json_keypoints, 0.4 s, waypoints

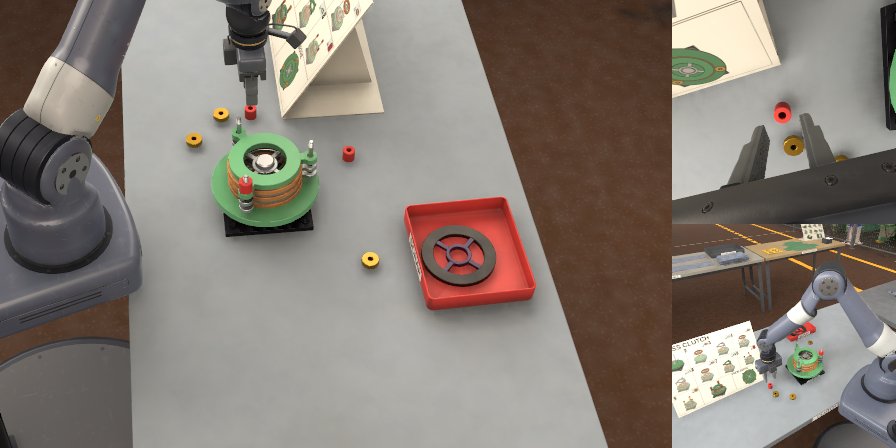R 478 228 868, 1 -1 -100, -30 -95 0, 35. Base. Camera -95 -1137 2277, 31 56 -77, 90 -44 5
{"arm": {"points": [476.8, 228.7, 988.1, 485.9, 253.9, 868.0, 469.5, 201.7, 868.2]}, "base": [0.0, 0.0, 0.000]}

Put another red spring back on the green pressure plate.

{"arm": {"points": [476.2, 229.9, 938.0, 485.7, 255.9, 818.1, 469.3, 203.7, 818.0]}, "base": [-0.2, 0.1, 0.000]}
